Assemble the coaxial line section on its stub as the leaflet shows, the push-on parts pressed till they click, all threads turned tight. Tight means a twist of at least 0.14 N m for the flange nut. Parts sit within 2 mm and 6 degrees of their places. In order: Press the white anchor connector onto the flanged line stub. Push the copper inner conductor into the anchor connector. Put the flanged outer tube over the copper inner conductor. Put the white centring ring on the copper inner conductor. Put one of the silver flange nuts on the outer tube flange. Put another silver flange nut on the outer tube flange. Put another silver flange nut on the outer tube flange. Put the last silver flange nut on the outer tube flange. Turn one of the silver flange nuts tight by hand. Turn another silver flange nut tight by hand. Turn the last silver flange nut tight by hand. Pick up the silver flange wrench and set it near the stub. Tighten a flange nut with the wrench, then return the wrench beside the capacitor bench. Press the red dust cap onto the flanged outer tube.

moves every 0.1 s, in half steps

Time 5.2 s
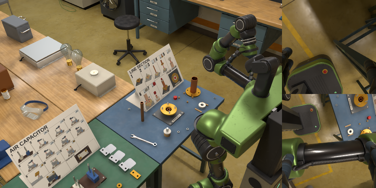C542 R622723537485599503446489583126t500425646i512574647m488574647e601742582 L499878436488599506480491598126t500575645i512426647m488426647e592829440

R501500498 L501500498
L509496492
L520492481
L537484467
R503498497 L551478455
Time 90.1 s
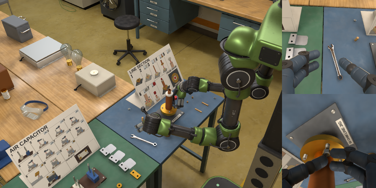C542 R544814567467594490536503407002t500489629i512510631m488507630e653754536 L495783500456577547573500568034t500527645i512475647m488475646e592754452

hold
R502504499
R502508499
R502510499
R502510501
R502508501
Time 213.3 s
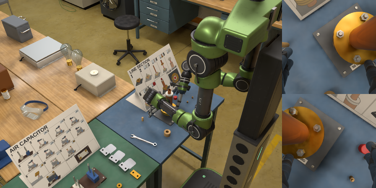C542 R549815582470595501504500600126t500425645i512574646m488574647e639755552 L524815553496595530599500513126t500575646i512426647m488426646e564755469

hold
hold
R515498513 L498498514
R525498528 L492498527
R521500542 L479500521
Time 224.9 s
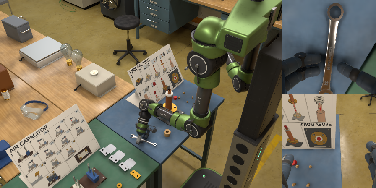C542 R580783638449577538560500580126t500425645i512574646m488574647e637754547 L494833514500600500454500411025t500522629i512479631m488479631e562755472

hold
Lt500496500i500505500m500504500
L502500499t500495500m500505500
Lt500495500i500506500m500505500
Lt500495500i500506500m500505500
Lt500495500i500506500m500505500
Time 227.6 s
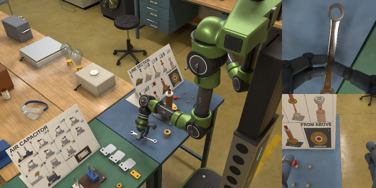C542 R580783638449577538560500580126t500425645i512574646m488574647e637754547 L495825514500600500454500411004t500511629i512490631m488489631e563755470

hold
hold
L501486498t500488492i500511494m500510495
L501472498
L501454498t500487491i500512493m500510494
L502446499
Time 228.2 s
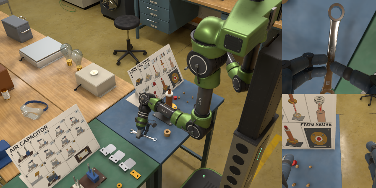C542 R580783638449577538560500580126t500425645i512574646m488574647e637754547 L494820514500600500454500411004t500511629i512490631m488489631e564755470

L502446501t500486490i500513492m500511493
L502456501
L500474500t500485489i500514492m500512493
L501488498
L501496498
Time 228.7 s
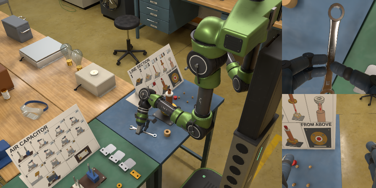C542 R580783638449577538560500580126t500425645i512574646m488574647e637754547 L494813515500600500454500411004t500511629i512490631m488489631e564755470

hold
hold
B497502500
B489508500
B478516500
B467523500
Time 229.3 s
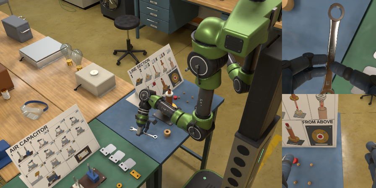C542 R581784634449577538560500580126t500425645i512574646m488574647e638754541 L496813510500600499454499411004t500511629i512490631m488489631e565755464

B459529500
B454533501
B451534501
B452533500
B457531500
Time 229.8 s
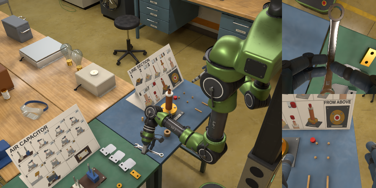C542 R588782601449577539560499580126t500425645i512574646m488574647e645754512 L503813478500600500454500411004t500511629i512490631m488489631e572755434

B465526500
B474519500
B485511500
R500504508
hold
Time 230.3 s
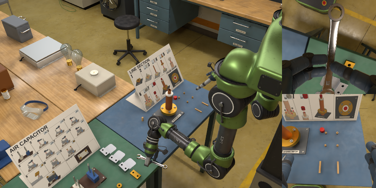C542 R591782586449577539560499580126t500425645i512574646m488574647e648754497 L506813463500600500454500411004t500511629i512490631m488489631e575755419

hold
hold
hold
hold
hold
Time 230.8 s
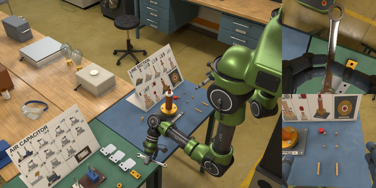C542 R590783588449577538560500580126t500425645i512574646m488574647e648754497 L506813464500600500454500411004t500511629i512490631m488489631e575755419

hold
hold
hold
hold
hold
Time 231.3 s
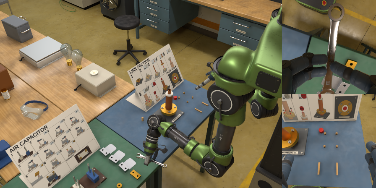C542 R590783588449577538560500580126t500425645i512574646m488574647e648754497 L505813465500600500454500411004t500511629i512490631m488489631e575755420

L507498512500506500500
L513498533500512500500
L521498563501520498500
L527496583501528498500
L532496600501534498500
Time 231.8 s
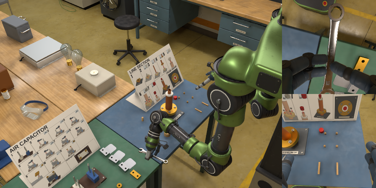C542 R590783587449577538560500580126t500425645i512574646m488574647e648754497 L508813474500600499445500417004t500511629i512490631m488489631e572755422

L536496607501536498500
L538494610501536498500
L538494610501538498500
L537494612501538498500
L539494612501538498500
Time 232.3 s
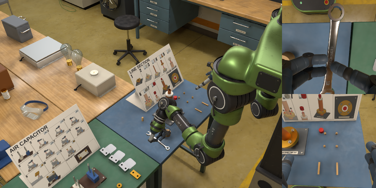C542 R590783588449577538560500580126t500425645i512574646m488574647e648754497 L516812499501600498423500436004t500511629i512490631m488489631e567754434

L539494612502536501500
L540494610502536501500t500484488i500515490
L540492610502536501500
L540492608502536501500
L540492604502534501500
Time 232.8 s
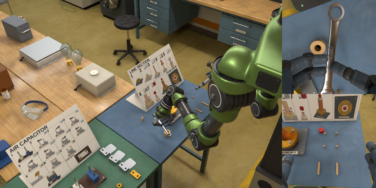C542 R590783588449577538560500580126t500425645i512574646m488574647e648754497 L525811525500600498408499461004t500511629i512490631m488489631e565750450

L538492595502532501500
L531492578502526499500
L522494557502520499500
L512496531
hold
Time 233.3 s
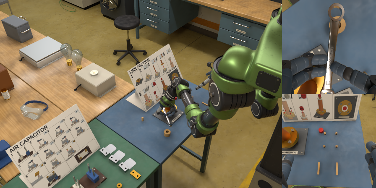C542 R590783588449577538560500580126t500425645i512574646m488574647e648754497 L531810542500600499402500478004t500511629i512490631m488489631e565745462

L500496500502502501500
hold
hold
hold
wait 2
L499498496
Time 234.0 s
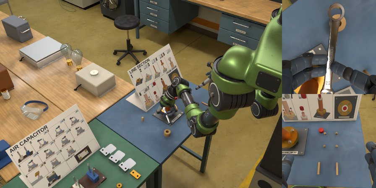C542 R590783588449577538560500580126t500425645i512574646m488574647e648754497 L531810542500600499402500479004t500511629i512490631m488489631e565745462

hold
hold
hold
L502508501
L505518504
L506526506
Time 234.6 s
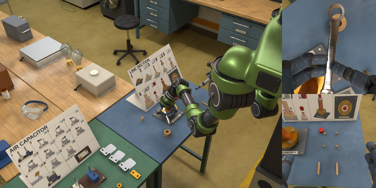C542 R590783588449577538560500580126t500425645i512574646m488574647e648754497 L531811543500600499402500479004t500511629i512490631m488489631e565745462

L508528509
L506526508
L506522508
L503516503
L502506501
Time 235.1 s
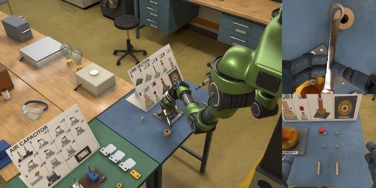C542 R590783588449577538560500580126t500425645i512574646m488574647e648754497 L533817545500600499402500479004t500511629i512490631m488489631e565744465

hold
Lm500511494
hold
hold
L502502499
L502504501
